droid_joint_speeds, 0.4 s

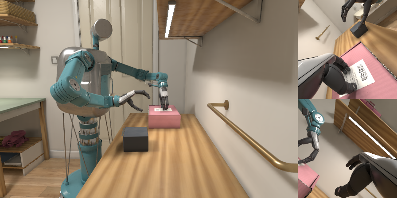R joints 34 69 -84 138 -70 -77 109, 429 -236 166, 86 5 -50, 50 3 87, 70, tips 15 5 124, 21 89 125, 4 89 125. L joints 78 14 -76 76 79 -57 -19, 540 -44 99, 0 0 -100, -26 96 0, 40, tips 15 -19 124, 21 -74 125, 4 -74 125. Torso joints 260. Base. Camera 518 -1210 378, -6 98 -19, 100 6 0

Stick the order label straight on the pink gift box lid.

[0.00, 0.00, 0.00, 0.00, 0.00, 0.00, 0.00, 0.27, 0.000, 0.000, 0.000, 0.000, 0.000, 0.000, 0.000, 0.000, 0.000, 0.03, 0.07, 0.01, 0.21, -0.05, -0.05, 0.17, 0.58, 0.000, 0.000, 0.000, 0.000, -0.003, 0.000, 0.000, 0.000, 0.000, 0.000, 0.000, 0.000, 0.000]
